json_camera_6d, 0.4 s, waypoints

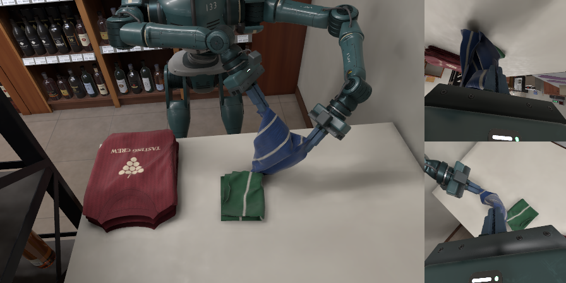R 138 -96 858, 56 78 29, -58 62 -53, 3. L 282 16 937, -57 77 30, 49 61 -62, 3. Base. Camera 1678, -6 -68 -73
{"right": {"position": [0.138, -0.096, 0.858], "rotation": [0.593, -0.127, -0.795, -0.581, 0.617, -0.531], "gripper": 0.003}, "left": {"position": [0.282, 0.016, 0.937], "rotation": [0.658, 0.203, 0.725, 0.494, 0.610, -0.619], "gripper": 0.003}, "base": [0.000, 0.000, 0.000]}

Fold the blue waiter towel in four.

{"right": {"position": [0.079, -0.089, 0.869], "rotation": [0.737, -0.167, -0.655, -0.390, 0.687, -0.613], "gripper": 0.000}, "left": {"position": [0.253, -0.017, 0.918], "rotation": [0.828, 0.123, 0.547, 0.341, 0.664, -0.666], "gripper": 0.001}, "base": [0.000, 0.000, 0.000]}
